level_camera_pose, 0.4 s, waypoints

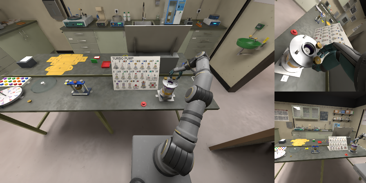R 296 490 556, -4 100 2, -95 -5 32, 34, tips 12 16 105, 20 62 105, 5 62 105. Base. Head 0 50. Camera 688, 0 77 64, 100 0 0
R574622389496600502405495532034t500500500i500500500m500500500 B500500500 E500500

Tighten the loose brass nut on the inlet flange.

R574622389496600502405495532023t500506500i500496500m501494500 E503500
